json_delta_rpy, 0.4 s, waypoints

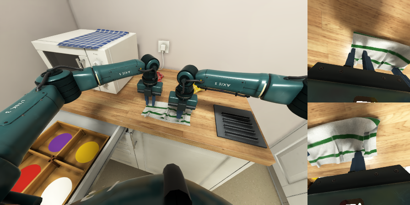R 483 -55 179, 0 0 -100, -10 -100 0, 0. L 542 91 188, 0 1 -100, -9 -100 -1, 22. Base. Head 8 42. Camera 112 12 585, 73 10 -67, 14 -99 0

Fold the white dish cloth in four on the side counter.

{"right": {"position": {"x": 0.5, "y": -2.6, "z": -3.4}, "rotation": {"roll": 0.0, "pitch": 0.1, "yaw": 0.0}}, "left": {"position": {"x": 1.5, "y": -2.7, "z": -16.0}, "rotation": {"roll": 0.0, "pitch": -0.2, "yaw": 0.0}}, "base": {"forward": -0.2, "left": -0.1, "turn_left": 0.0}, "head": {"pan": 0.1, "tilt": -0.1}}
